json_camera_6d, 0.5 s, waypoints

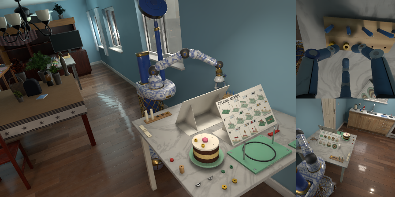R 686 -82 1871, 17 90 41, 10 40 -91, 32, tips 0 -24 147, 21 12 147, -20 12 147. Base. Camera 876, -16 -90 -41
{"arm": {"position": [0.686, -0.082, 1.871], "rotation": [0.982, -0.190, 0.020, 0.096, 0.402, -0.911], "gripper": 0.032, "thumb": [0.000, -0.024, 0.147], "index": [0.021, 0.012, 0.147], "middle": [-0.020, 0.012, 0.147]}, "base": [0.000, 0.000, 0.000]}

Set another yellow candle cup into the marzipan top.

{"arm": {"position": [0.691, -0.051, 1.884], "rotation": [0.981, -0.191, 0.020, 0.096, 0.401, -0.911], "gripper": 0.031, "thumb": [0.000, -0.024, 0.147], "index": [0.020, 0.012, 0.147], "middle": [-0.020, 0.012, 0.147]}, "base": [0.000, 0.000, 0.000]}
